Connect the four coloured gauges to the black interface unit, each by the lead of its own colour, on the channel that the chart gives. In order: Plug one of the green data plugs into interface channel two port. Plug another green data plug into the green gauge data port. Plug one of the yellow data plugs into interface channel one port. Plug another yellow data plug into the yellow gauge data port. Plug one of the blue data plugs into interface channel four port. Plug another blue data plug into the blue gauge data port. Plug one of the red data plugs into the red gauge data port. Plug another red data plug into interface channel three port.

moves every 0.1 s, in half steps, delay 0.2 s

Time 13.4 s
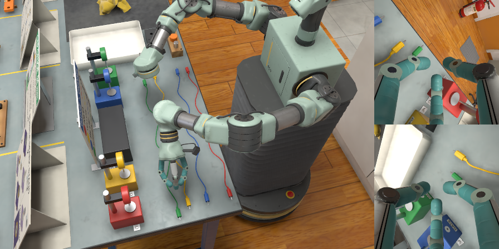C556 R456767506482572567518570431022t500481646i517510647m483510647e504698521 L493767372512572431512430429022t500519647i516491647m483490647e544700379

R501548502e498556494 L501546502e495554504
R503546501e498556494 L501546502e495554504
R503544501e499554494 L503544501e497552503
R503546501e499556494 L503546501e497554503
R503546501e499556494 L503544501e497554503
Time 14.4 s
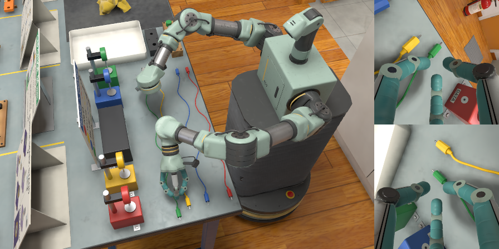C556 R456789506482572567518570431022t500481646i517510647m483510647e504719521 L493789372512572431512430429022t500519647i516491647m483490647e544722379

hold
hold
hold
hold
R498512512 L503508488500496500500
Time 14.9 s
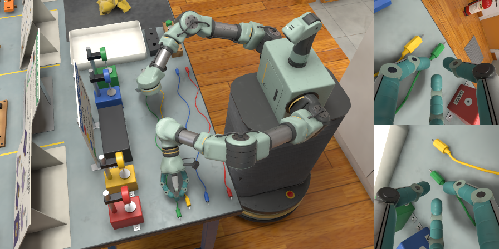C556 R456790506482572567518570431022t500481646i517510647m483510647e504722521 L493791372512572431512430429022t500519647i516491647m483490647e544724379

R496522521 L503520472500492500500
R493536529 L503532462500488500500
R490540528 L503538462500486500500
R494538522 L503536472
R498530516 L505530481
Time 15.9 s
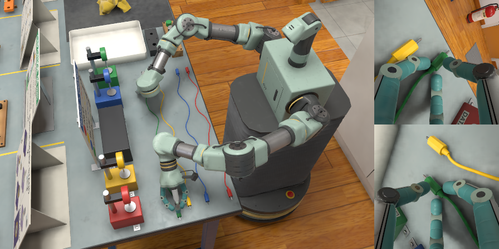C556 R454800512482572567518570431022t500481646i517509647m483509647e502728525 L494800364517572433518430430022t500519647i516491647m483490647e544731376

Rt500505500i495497500m505497500 Lt500495500i496502500m504503500
Rt500504500i495497499m505497499 Lt500495500i496503500m504503500
Rt500504500i495497499m505497499 Lt500495500i496503500m504503500
Rt500504500i495497500m505498500 Lt500495500i495503500m505502500
Rt500505500i500501500m500501500 Lt500499500i495503500m505503500
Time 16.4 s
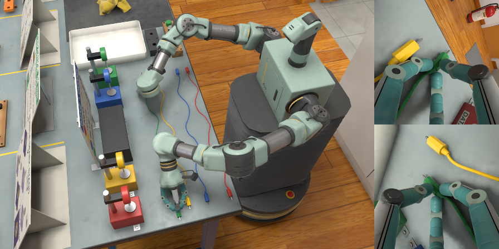C556 R454800512482572567518570431010t500486646i511506647m489506647e502728525 L494800364517572433518430430011t500513647i512493647m488493647e544731376

Rt500505497i492496495m508496495 Lt500494496i492504495m508504495
Rt500509494i485492490m515492490
Rt500503497i492496495m508496495 Lt500493497i492504495m508504495
Rt500502499i494497497m506497497 Li493503497m507503497
Rt500503499i492497497m507497497
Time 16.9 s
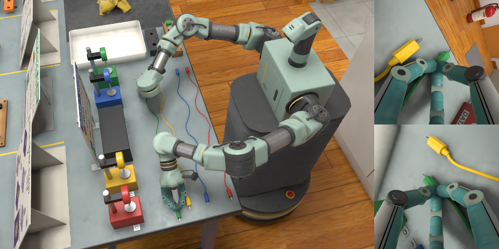C556 R454800512482572567518570431000t500492645i507503645m493503645e502728525 L494800364517572433518430430000t500508645i508497646m492496646e544731377

Rt500505498i491497496m509497496 Lt500499499i497501498m503501498
Ri490496495m510496495 Lt500496498i494503497m506503497
Rt500506497i489495494m511495494 Lt500498499i496501498m504501498
Rt500507497i488495493m512495493 Lt500496498i493503497m506503497
R501496502t500508496i487494492m513494492 L503498501
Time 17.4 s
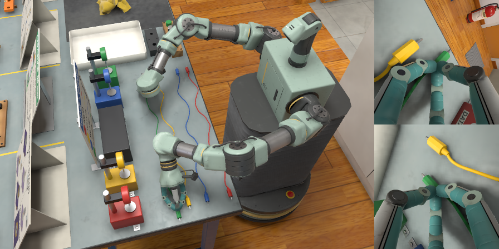C556 R454800512482572567518570431000t500492645i507503646m493503645e502728525 L494800364517572433518430430000t500507646i508497646m492496646e544731377

R499486503500498500500m514494492 L500486504
R498474505498496501500t500509495i485493491m515493491 L495474513501504502500
R499466507496484502500t500510495i484493490m516493490 L489460531502516504500i493503496m507503496
R500468509495470504500t500511494i483492489m517492489 L486454549502530506500t500495498i492504496m508504496
R500470511494460507500t500511494i482491488m518491488 L483454566503540507500t500494497i491504495m509505495
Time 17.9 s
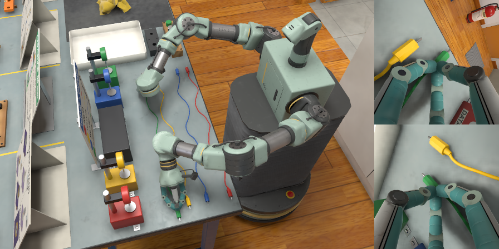C556 R454799512481572567519570431000t500492645i507502646m493502646e502727525 L493798365517572433518431430000t500507646i507497646m492496646e544730377

R499472513494456507500t500512493i481491487m519491487 L482460573502544510500t500493497i490505494m510505494
R497474514492456506500t500513493i480490486m520490486 L481466578502544510500t500492496i489506493m511506493
R496476515493456505500t500513492i479490485m521490485 L479472579502546510500i488506492m512506492
R495478518492456506500t500514491i478489484m522489484 L480476580504546509500t500491495i486507491m514507491
R493478520494456507500t500515491i477488483m523489483 L480478580504546509500t500490495i485508491m515508491
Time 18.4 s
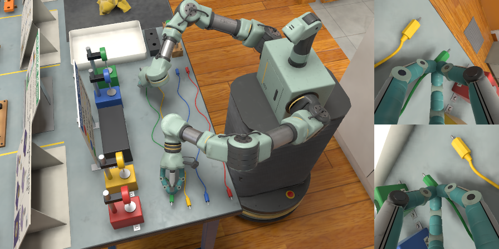C556 R453792514462573556535568435000t500493645i507502646m493502646e505719538 L489790378494573432502432426000t500506646i507497646m492496646e546723378

R494480522492456508500t500515490i476488482m524488482 L482480580504546509500t500489494i484508490m516508490
R494482522494456507500t500516490i475487481m525488481 L482482580502546510500i483509489m517509489
R492484523492456508500t500517489i475487480m525487480 L480484580504546509500t500488493i482509488m518509488
R491484524494456507500i474487479m526487479 L479486579502546510500t500487492i481510487m519510487
R489488524494456507500t500518488i473486478m527486478 L478488579504546509500t500486492i480510486m520510486
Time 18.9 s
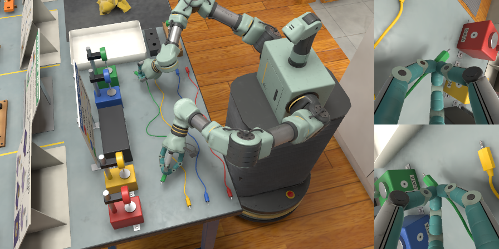C556 R450789517443574536552567446000t500494644i507502646m493502646e509717556 L483786396467574441481433428000t500506645i507497646m493497646e546720379

R489490524493456505500t500519488i472486477m528486477 L479492579502546510500t500486491i479511485m521511485
R489494524492458506500t500519487i471485476m529485476 L478494579504544509500t500485491i478512484m522512484
R487494525492456508500t500520486i471485475m529485475 L477496578504544509500t500484490i477512483m523512483
R486498523492456508500t500521486i470484474m530484474e535538576 L474498576504546509500i476512482m523512482
R485502522494456507500t500521485i469484472m531484472 L473500575502546510500t500483489i476513481m524513481
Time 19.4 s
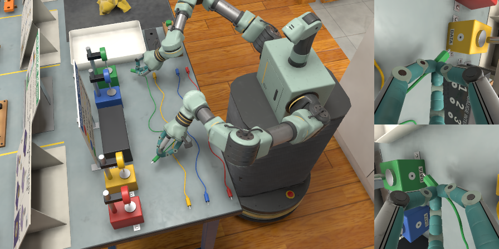C556 R447787522432572512564567462000t500494644i507502646m493502646e515721576 L477784413444571458462433437000t500505645i507497646m493497646e545721380

R484506518494456507500t500522484i468483471m532484471 L471504574502546510500i475513480m525513480
R483508516492456508500i468483470m532483470 L467510571502546510500t500482488i474514479m526514479
R481512512492456508500t500523483i467483469m533483469 L462518562504546509500t500481487i473514478m527514478
R482514508492458506500i467482468m534482468e518552538 L459526551504544509500t500480487i472515477m528515477
R481514502493464505500 L458528529503534507500t500480486i471515476m528515476
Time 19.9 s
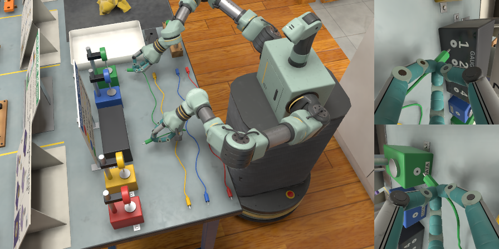C556 R443788525429568485570569481000t500495644i507502646m493502646e523729592 L470785431429568481447431451000t500505645i507497646m493497646e542727381

R482512499495472504500 L465526509502524506500t500479486i471516475m529516475
R486506497 L478516499t500479485i470516474m530516474
Lt500478484i469516472m531516473
Lt500477484i468517472m531517472
Lt500477483i468517470m532517471
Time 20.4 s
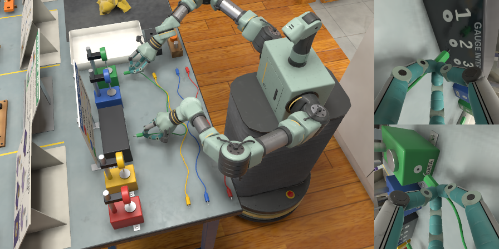C556 R439791526433565464570571496000t500495644i507502646m493502646e526737597 L461790438424565500440429463000t500505645i507497646m493497646e541737378

R504498500501500502500 Lt500476482i467518469m533518469
R504498498 Li466518468
Lt500475481i466518467m534518467
hold
Lm534518468
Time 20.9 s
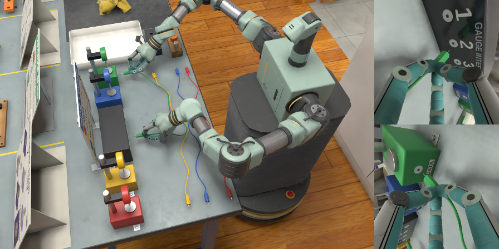C556 R439791526432564464570571496000t500495644i507502646m493502646e526737597 L461791438423564500440429463000t500504645i507497646m493497646e541738378

hold
L503496497
R503494497 L502496495
hold
hold
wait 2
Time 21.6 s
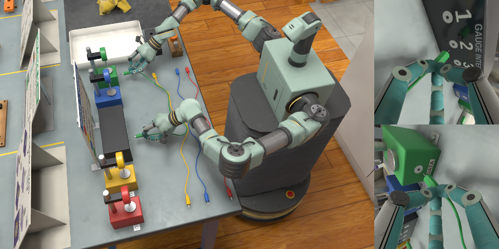C556 R439791526432564464570571496000t500495644i507502646m493502646e526737597 L461790438423564500440429463000t500504644i507497646m493497646e541738378

R497498497499498503500 L495498498
R491498495 L488500497498498501500
R489498494500498504500 L486500497
R489496494 L488500497
R489496494 L489498496501498502500
R489494494 L489496496e496502506
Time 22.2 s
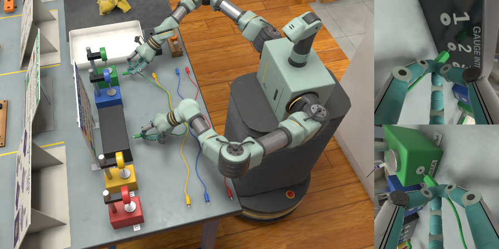C556 R437791525432563463569572496000t500495644i507503646m493502646e525738597 L459791437423564499441428464000t500504644i507497646m493497646e540738379

R487496495 L487496495e496500506
R487496495 L487496495
L491496495
L494498496500500500500t500476482
hold
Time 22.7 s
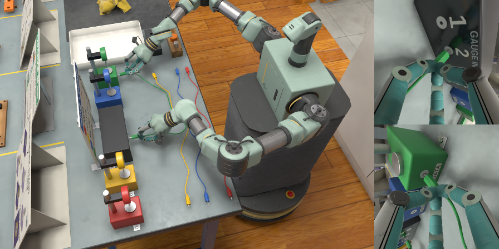C556 R434791524432563463569573497000t500495644i507503646m493503646e523737595 L456791437423564499441428463000t500504644i507497646m493497646e540738380

R497498497
hold
hold
R494496496 L494496496
R487496495 L486496493
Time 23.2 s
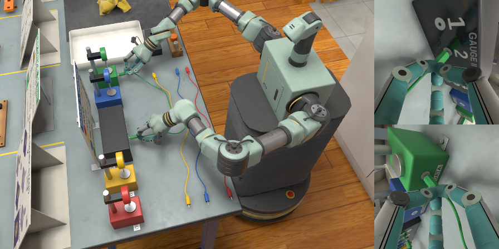C556 R433791524432563463569573497000t500495644i507503646m493503646e523737594 L456791437423564499441428463000t500504644i507497646m493497646e539738380

R480496493 L481496491
R475498493 L476496489
R476498495 L477498488
R481498497
R493498499499500503500 L493498494
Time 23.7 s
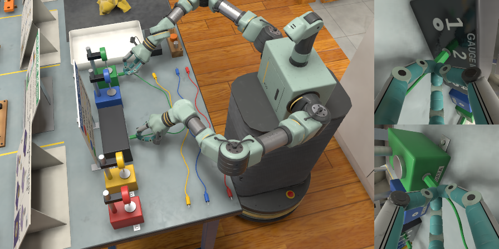C556 R432791524432563463569572497000t500496643i507503646m493503646e522737593 L455791436424565499440429463000t500503644i507496646m493496646e539739381

R500498500 L500498496
R504498498 L504498498
R506498499 L506498499
R506496499
hold
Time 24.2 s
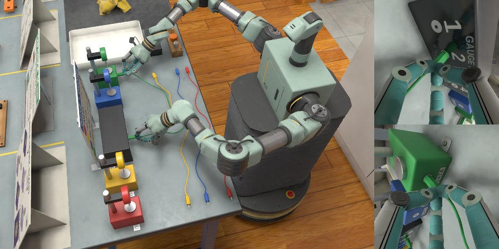C556 R432791524432563463569573497000t500496643i507503646m493503646e522738593 L454791436423564499441429463000t500503644i507496646m493496646e539739380

hold
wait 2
R506496499 L506498498
hold
R509496500 L508498499
hold
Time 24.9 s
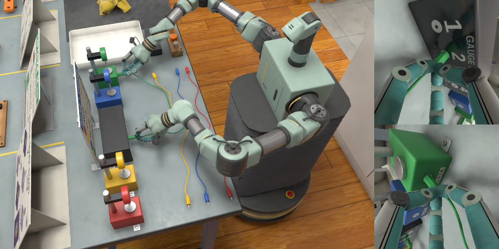C556 R432791524431562463568573496000t500495643i507503646m493503646e522738594 L454791436423564499441428463000t500503644i507496646m493496646e539738380

hold
R506496499i467482469m533482469 L506498498i466519467m533519468
Rt500515490i475487479m525487479 L504496498t500485489i474514478m525514478
Rt500499499i493498494m507498494 Lt500502498i493503493m507503493
R509492500t500488502i508506500m492506500 L508492499t500514502i507495500m493495500
R516480502t500488503i510508501m490508501e501486497 L518480501t500513502i510493501m490493501
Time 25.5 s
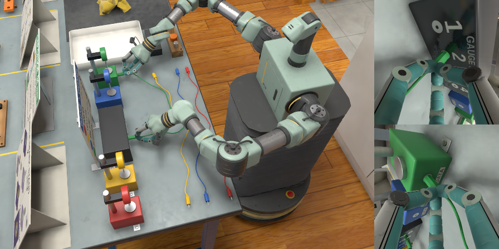C556 R432791524431562463568573496000t500495644i507503646m493503646e522738594 L454791436423564499441428463000t500504644i507497646m493497646e539738380

R523470503502502499500t500490503i511508502 L529466501500498500500i511492502m489492502
R529464501503512497500i505503501m495503501 L539458494499486498500t500504501i506496501m495497501
R532466499505522496500 L547458484499472494500i501499501
R535468496507532495500 L554466474499460492500
R537472495507536495500 L556472467498456490500
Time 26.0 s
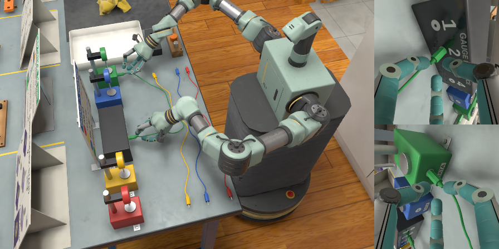C556 R435787525431563464569573496022t500481647i517510646m484510646e524735595 L458786436423564497442428462023t500518646i517490646m483490646e541735379

R539476494507540495500 L554480459496454491500e502450525
R541480493506540493500 L552486454498454490500e503454523
R542486491508540492500 L550492450498454490500
R541488489508540492500 L549496448498454490500
R543492488508540494500 L547498447496456491500
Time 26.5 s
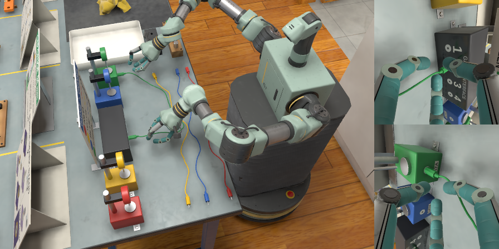C556 R443782525427567488568570479022t500481647i517510646m483509646e523729591 L470781427434569471453431444022t500519647i516490647m483490646e542724384

R542494486508540494500e473454433 L546500445496456491500
R542496486508538494500e474456429 L543502444496456491500
R542500486508538492500e474458424 L543502442498454490500
R541502484508538492500e473466422 L543504442498454490500
R541506484508540492500 L541506443498454490500
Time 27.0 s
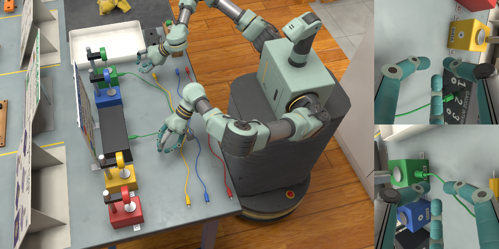C556 R452781523431571513563569463022t500481647i517510646m483509646e518719579 L481782415452572450469433433022t500519647i516490647m483490646e543718386

R539506483508540494500 L540508441498456490500
R539508483508540494500 L538510442498456490500
R537512484508540492500 L539510439496456491500
R537514484508540492500 L537512440496456491500
R535516485506538493500 L537514440496456491500
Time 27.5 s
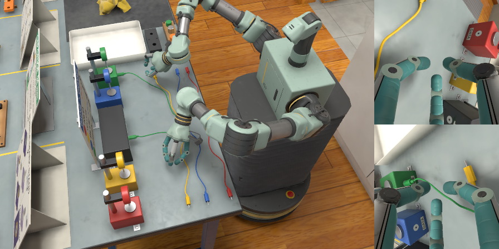C556 R461783520442572537553568450022t500481647i517510646m483509646e513713563 L490784402477574437488433426022t500519647i516490647m483490646e543717386

R532518484507538495500 L536518441499454492500
R529522485507538495500 L534522442499454492500
R525528487508538492500 L533526444498456490500
R519530489506534493500 L526530454497464493500
R515530494505526496500 L520532465498474494500
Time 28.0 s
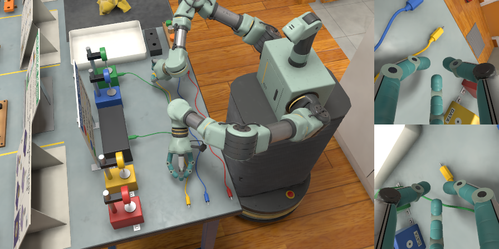C556 R468788518459573555540569439022t500481647i517510646m483509646e509713548 L498788389504573432509432427022t500519647i516490647m483490646e544719384

R509520496 L514522481498484496500
R506510499502506499500
hold
hold
hold
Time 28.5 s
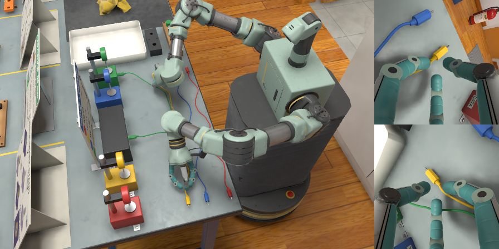C556 R470793516469572562532570436022t500481647i517510646m483509646e506717540 L502793383518572433518431430022t500519647i516490647m483490646e543723382

hold
hold
R501498502 L501498502
R499498503 L499498503
hold
R498498501
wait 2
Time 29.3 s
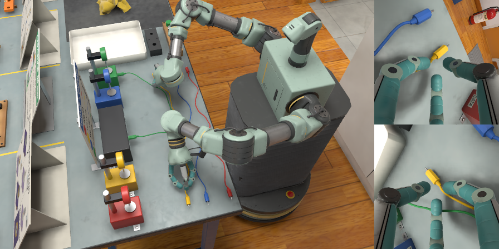C556 R470793517469572562533570436022t500481647i517510646m483509646e505717540 L501793383518572433518431430022t500519647i516490647m483490646e542723383

R503498501
R500500504 L502498495501502502500
R492506517498504501500 L506504484501506502500
R485514526498508501500 L510512472499510503500
R480524530498510501500 L514522466498514501500
R483528527500508500500 L511526469498512501500
